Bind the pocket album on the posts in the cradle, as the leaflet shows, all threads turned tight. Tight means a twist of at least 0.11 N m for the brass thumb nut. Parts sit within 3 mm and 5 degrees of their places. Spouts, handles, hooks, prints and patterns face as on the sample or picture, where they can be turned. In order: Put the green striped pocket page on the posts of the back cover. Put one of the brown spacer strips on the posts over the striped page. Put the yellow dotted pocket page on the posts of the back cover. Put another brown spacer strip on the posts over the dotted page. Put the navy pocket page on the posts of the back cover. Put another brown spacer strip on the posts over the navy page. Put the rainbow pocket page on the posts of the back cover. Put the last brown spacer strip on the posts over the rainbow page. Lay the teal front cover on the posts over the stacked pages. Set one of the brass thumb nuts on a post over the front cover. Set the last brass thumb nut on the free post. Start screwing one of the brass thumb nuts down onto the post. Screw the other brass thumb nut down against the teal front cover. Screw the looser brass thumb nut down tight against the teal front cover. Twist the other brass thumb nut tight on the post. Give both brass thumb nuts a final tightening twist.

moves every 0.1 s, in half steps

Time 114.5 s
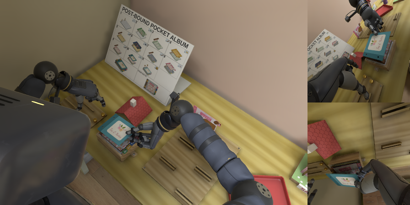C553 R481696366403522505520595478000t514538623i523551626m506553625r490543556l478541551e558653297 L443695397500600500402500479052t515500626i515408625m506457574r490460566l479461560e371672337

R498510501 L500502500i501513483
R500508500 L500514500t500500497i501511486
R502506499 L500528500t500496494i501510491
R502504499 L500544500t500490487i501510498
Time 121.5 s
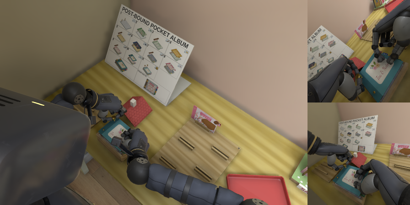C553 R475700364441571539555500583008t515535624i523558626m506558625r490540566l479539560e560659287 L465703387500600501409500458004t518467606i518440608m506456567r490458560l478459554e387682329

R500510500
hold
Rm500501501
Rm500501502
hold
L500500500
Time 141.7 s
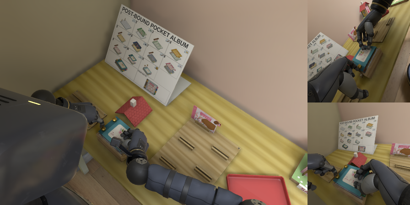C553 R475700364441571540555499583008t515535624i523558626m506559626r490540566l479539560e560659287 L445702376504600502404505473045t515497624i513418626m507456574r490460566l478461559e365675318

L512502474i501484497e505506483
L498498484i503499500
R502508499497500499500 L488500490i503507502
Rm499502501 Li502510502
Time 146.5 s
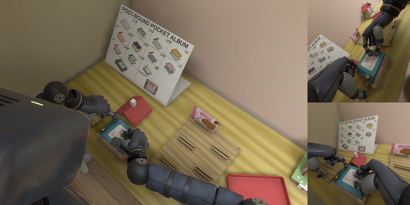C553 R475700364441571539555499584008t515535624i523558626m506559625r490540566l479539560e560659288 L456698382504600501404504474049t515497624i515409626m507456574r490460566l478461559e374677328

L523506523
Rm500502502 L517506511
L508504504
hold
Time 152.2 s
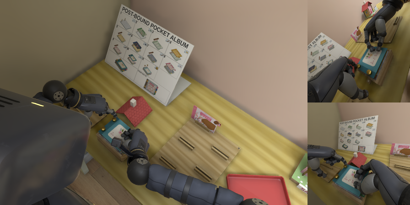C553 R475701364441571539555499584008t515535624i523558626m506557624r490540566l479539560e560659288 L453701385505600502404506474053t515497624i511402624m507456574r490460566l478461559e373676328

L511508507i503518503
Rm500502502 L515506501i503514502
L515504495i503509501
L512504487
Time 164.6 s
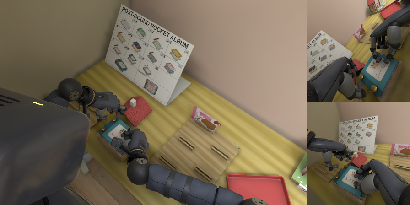C553 R475700364441571539555499584008t515535624i523558626m506559625r490540566l479539560e560659288 L464699386501600500407501464021t516479607i517430607m506456575r490460566l479461559e383679332

Rm500500501 L511504507499496503500t500500499i500502499m500500499r500500499
L508508505t500499500i500502500m500500499r499500500
L504512505500498500500t500496500i500502500m499500500
L501514502t501495501m500500501
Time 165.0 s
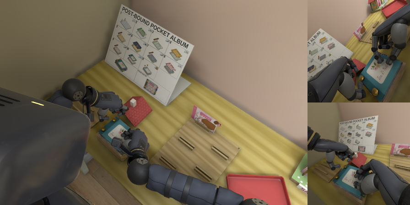C553 R475700364441571539555499584008t515535624i523558626m506559625r490540566l479539560e560659288 L465700387500600500407500463018t516478606i517432607m506456574r490460566l479461559e385680333

L500512500t501495500
Rm500500501 L500510500t500499500i500502500m501500500r501500500
L500508500t500500499i500501500
Rm499500500 Li500501500m500500499
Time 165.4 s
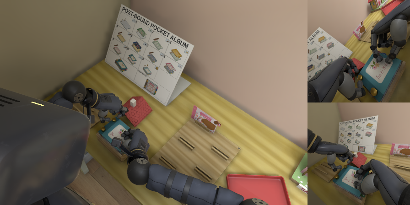C553 R475701364441571539555499584008t515535624i523558626m507558626r490540566l479539560e560659288 L465702387500600500407500463015t517475606i517433607m507456574r490460566l479461559e385680332

Rm499500500 Lt501497499i501503499m500500498r500500498l500500499
Lt500499500i500501500m499500500r499500500l500500501
Li500499501l500500501
L503502501r500500501
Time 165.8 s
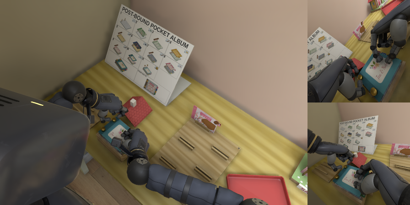C553 R475700364441571539555499584008t515535624i523558626m506559625r490540566l479539560e560659288 L465702387500600500407500463013t517473606i518434607m506456574r490460566l479461560e385680332

L500508500
L500512500
L500514500
L500512500
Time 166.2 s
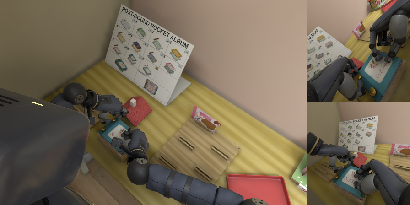C553 R475700364441571539555499584008t515535624i523558626m506559625r490540566l479539560e560659288 L465705387500600500407500463014t517474606i517433608m506456574r490460566l479461560e384680331

hold
L500502500
Lt500497501i500504500
Lt500496501i500505500
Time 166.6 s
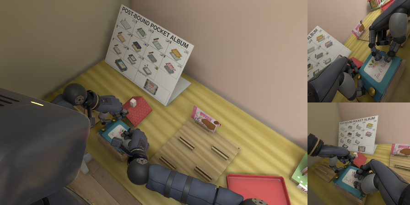C553 R475700364441571539555499584008t515535624i523558626m506559625r490540566l479539560e560659288 L465705387500600500407500463012t517473606i517434608m506456574r490460566l479461560e384680331

L500502500t501496500i501506499
Lt501497500i501506500
Li501506500
Lt500498500i500505500
Lt500497499i500500499
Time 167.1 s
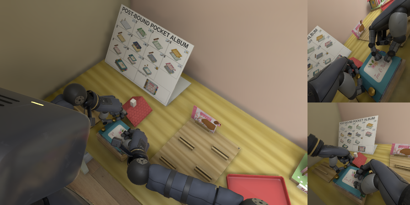C553 R475700364441571539555499584008t515535624i523558626m506558625r490540566l479539560e560659288 L465706387500600500407500463005t518469607i518440609m506457574r490460566l479461560e384680331

Lt500498498i501504497
Lt501490494i502512492m500500498r500500497l500500498
Lt502482490i504520488m501500497
Lt502480489i505522486r500500497l501500497
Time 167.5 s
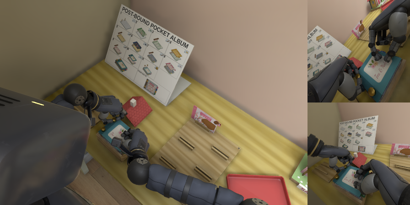C553 R475701364441571539555499584008t515535624i523558626m506558625r490540566l479539560e560659288 L465706387500600500407500463003t518467606i518441608m506456572r490460564l479461558e384680331

L500500500t502479488i505523485m500500497r500500497
Rm500500501 L500502500500502500500m500500497r500500497l501499497
L500504500500520500500m500500497r500500497
L500506500500544500500m500500497r500500497l500500498
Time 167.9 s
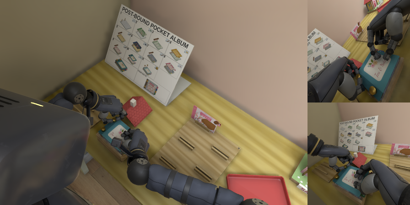C553 R475700364441571539555499584008t515535624i523558626m506559625r490540566l479539560e560659288 L465705387500600500405501468003t519467606i518441609m507456569r490460561l479460555e384680332

L500506500498566501500m500500497r500500497l500500498e496476554
L502506499499582503500
L502506499499590503500m500500497r500499498l500499498
L502506499498592501500
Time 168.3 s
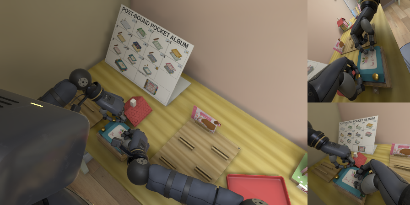C553 R475700364441571540555499584008t515535624i523558626m507558626r490540566l479539560e561659288 L465706387499600500405499532003t520467606i518441609m507456565r491459558l479459553e385673346

L500506500497594499500e546472562
L500506500498594501500t500479487m500499498r499499499l500499498
L502506499500592500500
L502504499500588500500e548458555
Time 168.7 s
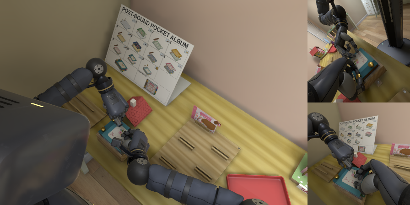C553 R475700364441571540555499584008t515535624i523558626m507558626r490540566l479539560e561659288 L465706387500600501447500585003t520467606i518441609m507455563r490458557l478458551e395667359

L500504500498558501500i505523483r500499499
L501504502498522501500
Rm499500500
hold
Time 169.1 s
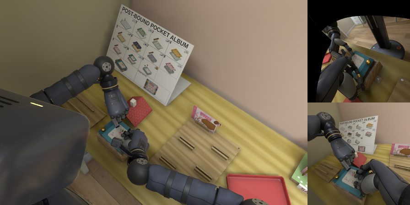C553 R475700364441571539555499584008t515535624i523558626m506559626r490540566l479539560e560659288 L465706386500600500462500593003t520467606i518441609m507455563r490458556l478458551e399663363

L501500502
hold
hold
hold
Lt499481489i504521485r500499500
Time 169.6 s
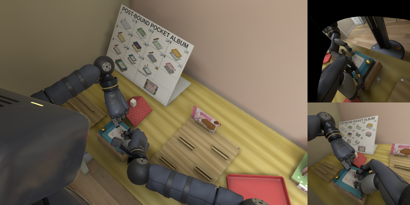C553 R475700364441571539555499584008t515535624i523558626m506558625r490540566l479539560e560659288 L466705386500600500462500593003t520467606i518441609m507455563r490458556l478458551e399663363

Lt499491495i502511494
Lt500501500i499500500r500501500
Lt500502500i499498500r500501500
Lt501504501i500497500
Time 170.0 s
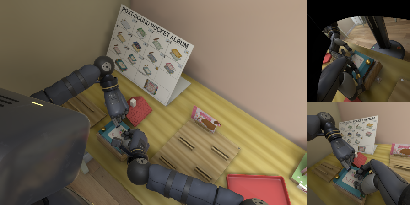C553 R475700364441571539555499584008t515535624i523558626m506558625r490540566l479539560e560659288 L466706387500600500462500593006t520468606i518439609m507455563r490458556l478458551e399663363

Lt500504500i500496499
Lt499506501i500493499m500501504r500501502l500501501
Lt497503499i499494499m500502507r500501506l500502505
Li499497500m500502508r500501506l500502504
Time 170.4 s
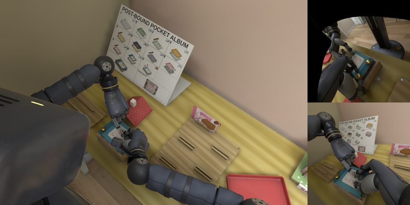C553 R475700364441571539555499584008t515535624i523558626m506558625r490540566l479539560e560659288 L466706387500600500462500593014t519474607i517432608m507457568r490459560l478460553e399663363

Lm500500506l500500505
Li500501500m500499505r500500502l501501504
Lr500500502l501501504
Lr500500502e494492506
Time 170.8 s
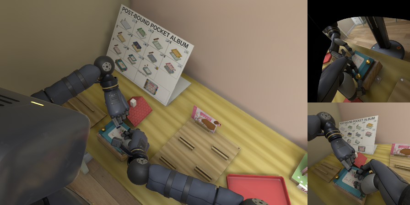C553 R475700364441571539555499584008t515535624i523558626m506558625r490540566l479539560e560659288 L466706387500600500462500593013t518473606i517433608m507456573r490459563l479461558e399663363

L500502500500470500500r500500502e468494499
Rm500500501 L498500501501428502500r500500502l500500501
L498500501500402500500
L498500501500396500500
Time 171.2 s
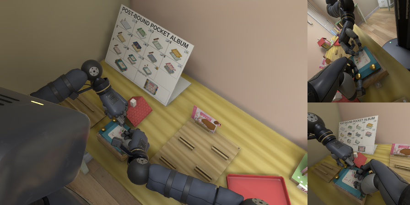C553 R475701364441571539555499584008t515535624i523558626m506558625r490540566l479539560e561659288 L465706387499600500420500559013t518473606i517433608m507456574r490459566l479461560e388664359

L498500501500396500500
L498500501502394499500
L500500500502394499500e460530430
L499500498499398498500
